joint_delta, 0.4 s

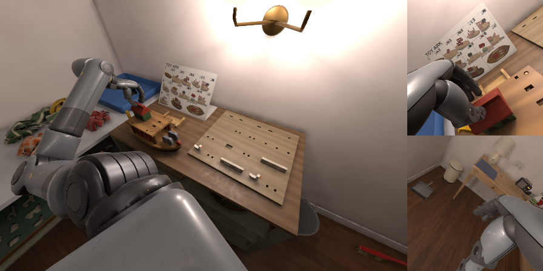R joints 82 120 -67 119 -101 95 -95, 422 -437 341, 0 0 -100, 36 -93 0, 96, tips 17 -13 122, 29 106 123, 6 107 125, -18 107 121. L joints -45 49 70 104 81 -77 -15, 218 724 239, 7 1 -100, -94 -34 -7, 19, tips 17 -29 123, 25 -65 124, 6 -65 125, -13 -40 66. Torso joints 657. Base. Head 52 46. Camera 100 63 613, 43 55 -72, 78 -62 0

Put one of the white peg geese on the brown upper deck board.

Rt500500500 L491502514605490473605508t500504500i500496500m500496500r500500499 B500500500
